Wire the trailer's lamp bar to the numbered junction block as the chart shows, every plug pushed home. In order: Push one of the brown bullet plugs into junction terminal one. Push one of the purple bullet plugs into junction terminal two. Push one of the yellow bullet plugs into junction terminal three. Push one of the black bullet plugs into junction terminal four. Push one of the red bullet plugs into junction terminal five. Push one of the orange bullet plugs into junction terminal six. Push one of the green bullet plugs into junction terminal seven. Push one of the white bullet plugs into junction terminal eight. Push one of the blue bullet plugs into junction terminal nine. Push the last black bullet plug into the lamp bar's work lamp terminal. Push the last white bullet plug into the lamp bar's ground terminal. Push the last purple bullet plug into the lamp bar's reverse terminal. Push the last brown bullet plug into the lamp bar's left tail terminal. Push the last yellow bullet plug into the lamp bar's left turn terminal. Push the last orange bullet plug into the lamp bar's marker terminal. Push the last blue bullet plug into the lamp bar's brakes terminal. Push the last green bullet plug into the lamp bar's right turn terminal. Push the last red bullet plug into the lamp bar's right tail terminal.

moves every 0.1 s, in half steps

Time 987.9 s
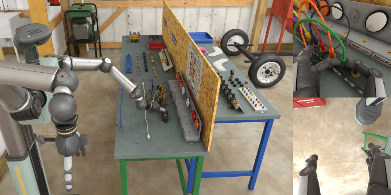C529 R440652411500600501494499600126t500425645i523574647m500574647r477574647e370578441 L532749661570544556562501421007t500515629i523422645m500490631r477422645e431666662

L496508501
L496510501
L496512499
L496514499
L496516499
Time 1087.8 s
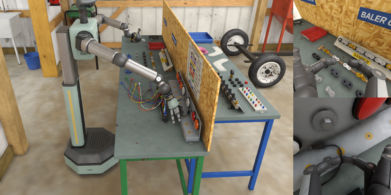C529 R562752637555581478463500407000t500489628i523603629m500507631r477602629e455661671 L497705913570547554562500421025t500523629i523398629m500480631r477397629e386650923

Rm500497500
Rt500504501m500495500
R496502499t500504500m500494499
Rt500501499m500497498
R498504499t500505497i500498502m500491494r500497503
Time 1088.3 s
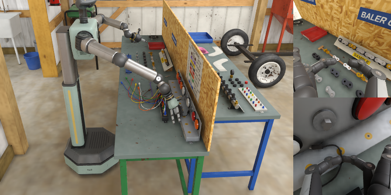C529 R562751637555581478463500407000t500490630i523603629m500506632r477602629e455661670 L497704913570547554562500421025t500523629i523398629m500480631r477397629e386650923

Rt500508494i500494505m500486490r500494505
Rt500509494i500492507m500485490
Ri500493506r500494505
Ri500494505r500494505
Rt500509495i500494505r500493505
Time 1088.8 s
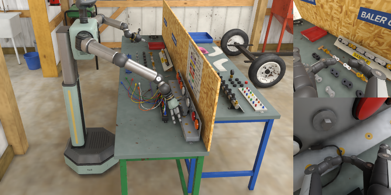C529 R562751637555581478463500407000t500490629i523594636m500506631r477595635e456661671 L497705913570547554562500421025t500523629i523398629m500480631r477397629e386650923

Rr500493505
R496500499i500496502
R494496499r500495503
R489490498r500497502
R483484498
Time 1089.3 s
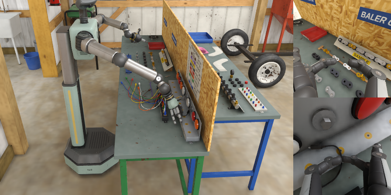C529 R561751637554581478463500407000t500490629i523585643m500506632r477587641e455660669 L498705913570547554562500421025t500523629i523398629m500480631r477397629e386650923

R477478499500500500500t500507496i500504498m500488493r500498501
R469474499t500504497m500492495r500499500
R473480500
R485490499r500498501
Rr500496502
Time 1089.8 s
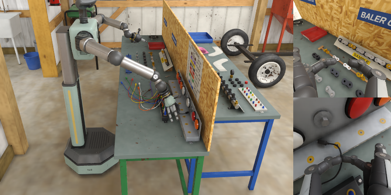C529 R556746637555581478463500407000t500490629i523588641m500506632r477585642e449654661 L497704913570547554562500421025t500523629i523398629m500480631r477397629e386650923

hold
hold
Rr500498501
R494492501r500498501
R490470502
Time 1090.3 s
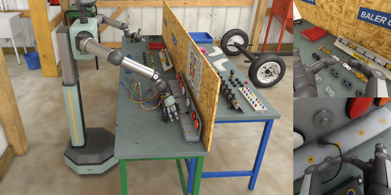C529 R556746637554581478463500407000t500490629i523588640m500506632r477581644e449653660 L497704913570547554562500421025t500523629i523398629m500480631r477397629e386650923

R485444506
R480424511500498500500r500499500
R478418520
R476418530500496502500t500505497m500491495r500499500
R479428542500494502500t500506497m500490494r500499500
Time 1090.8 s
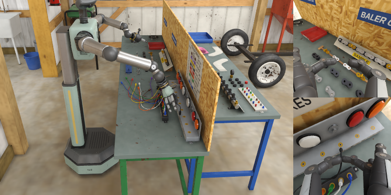C529 R551727641555581479464500407000t500490629i523588640m500506632r477579645e441642653 L497704913570547554562500421025t500523629i523398629m500480631r477397629e386650923

R484434555500492500500t500507496m500489493
R486442563500492500500t500508496i500499500m500487492e496466499
R485446569500492502500t500505497m500491495r500499501
R484452574500492502500i500498501m500492495
R481460576500494500500i500496502
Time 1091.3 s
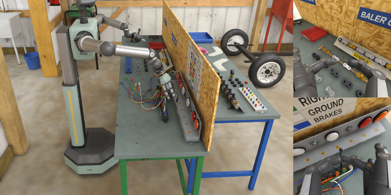C529 R548712659556581483471500404000t500490629i523587641m500506632r477578645e438634651 L497705913570547554562500421025t500523629i523398629m500480631r477397629e386650923

R480464579500492500500i500495503
R478468579500492502500r500501499
R475472578500492502500i500497501
R474472582500490500500
R474476580500490500500i500499500
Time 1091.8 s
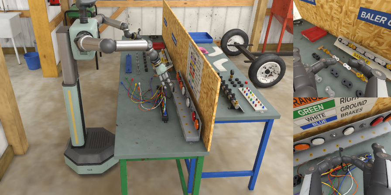C529 R542704681557581487479499402000t500490629i523581644m500506632r477578645e438629652 L497704913570547554562500421025t500523629i523398629m500480631r477397629e386650923

R471480579502492501500i500497501
R469482579502492501500e515480519
R467486578500490500500
R465488576500490500500
R463490579500490502500
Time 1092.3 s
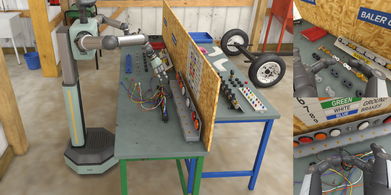C529 R533700703557582493487500401000t500490629i523578645m500506632r477578644e441625656 L497705913570547554562500421025t500523629i523398629m500480631r477397629e386650923

R463494577500492502500
R461496577500492500500
R456500576500490500500e521482530
R456502574500490502500
R454506575500490502500
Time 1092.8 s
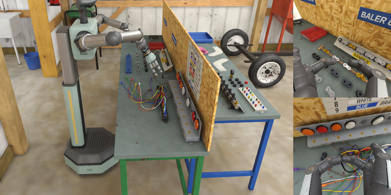C529 R522699724557582497496500400000t500490629i523578645m500506632r477578644e447621664 L497705913570547554562500421025t500523629i523398629m500480631r477397629e386650923

R451510573500492500500
R451510571500492500500
R451512569500492502500
R451516569502492501500
R452518569502492500500
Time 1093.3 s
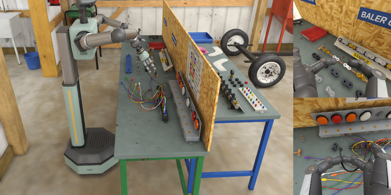C529 R510703744556583502503500400000t500490629i523578645m500506632r477578644e455620675 L497705913570547554562500421025t500523629i523398629m500480631r477397629e386650923

R451522571500490500500e528480567
R452528567500492500500e526472576
R455532564500494500500e528490574
R458544559500492500500e531514569
R463554554500492500500e530528565
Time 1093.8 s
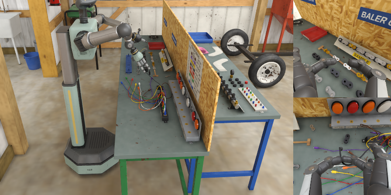C529 R497712763556583506511499401000t500490629i523578645m500506632r477578644e463617694 L497705914570547554562500421025t500523629i523398629m500480631r477397629e386650923

R468560547502494501500e526536560
R471564542502494501500
R477558532
R483544523
R488524511
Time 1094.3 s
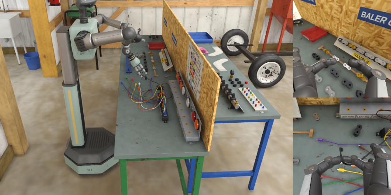C529 R491728773555583508515500401000t500490629i523578645m500506632r477578644e469627708 L498705913570547554562500421025t500523629i523398629m500480631r477397629e386650923

hold
hold
R500498498
hold
hold
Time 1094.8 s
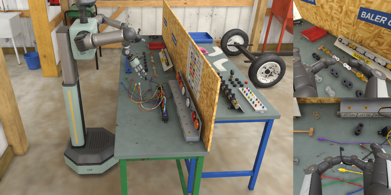C529 R491729774555583509515500401000t500490629i523578645m500506632r477578644e469628709 L497705913570547554562500421025t500523629i523398629m500480631r477397629e386650923

hold
R497498497
R497506497500500498500
R499524494
R498542492
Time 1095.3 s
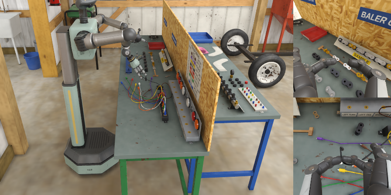C529 R490732774555583508515500401000t500490629i523578645m500506632r477578644e469630710 L497705913570547554562500421025t500523629i523398629m500480631r477397629e386650923

R499546488
R498544482
R498540474
R500536463500500500500
R499532461
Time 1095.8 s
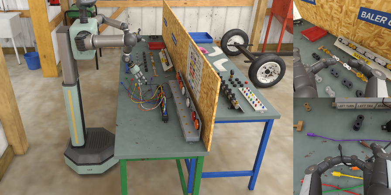C529 R491743768555583508515500401000t500490629i523578645m500506632r477578644e470638705 L497705913570547554562500421025t500523629i523398629m500480631r477397629e386650923

R499530459
R499530461
R500530463e493532452
R500528465e490536449
R499520471500500500500e491526461
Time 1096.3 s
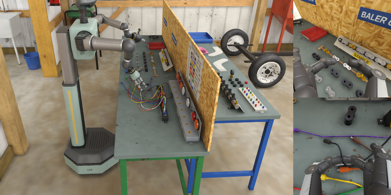C529 R491752759555583508514500401000t500490629i523578645m500506632r477578644e468645693 L497705913570547554562500421025t500523629i523398629m500480631r477397629e386650923

R498508484
hold
R498498500
hold
hold
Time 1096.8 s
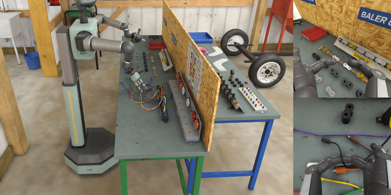C529 R491753757555583508514500401000t500490629i523578645m500506632r477578644e467647691 L497705914570547554562500421025t500523629i523398629m500480631r477397629e386650923

hold
R499498496
R499498496
hold
hold
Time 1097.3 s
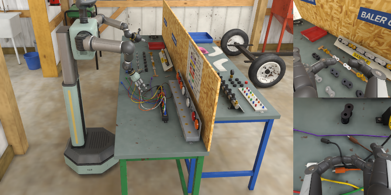C529 R492753756555583508514500401000t500490629i523578645m500506632r477578644e467647691 L497705913570547554562500421025t500523629i523398629m500480631r477397629e386650923

R490500494
R484504492
R481506488
R481504488
R481504490
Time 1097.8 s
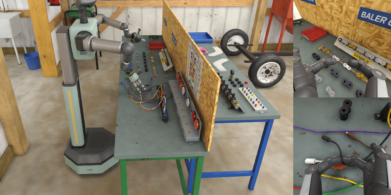C529 R488754755555583508514500401000t500490629i523578645m500506632r477578645e466648690 L497705913570547554562500421025t500523629i523398629m500480631r477397629e386650923

R479504491e497516486
Rm500490494e495516487
R493502496t500506496m500489493
Rt500507495m500488492r500499501
Rt500508495m500487491
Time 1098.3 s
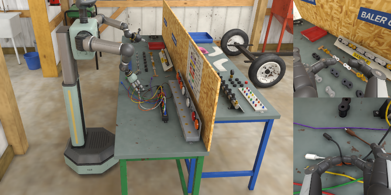C529 R486755754555583508515499401000t500490629i523578645m500506632r477578645e466650688 L497705913570547554562500421025t500523629i523398629m500480631r477397629e386649923

Rt500509494m500485490
hold
Rt500504496i500506497m500492493r500506497
Rt500495498i500514492m500505497r500515491
Rt500488500i500520487m500514499r500519489
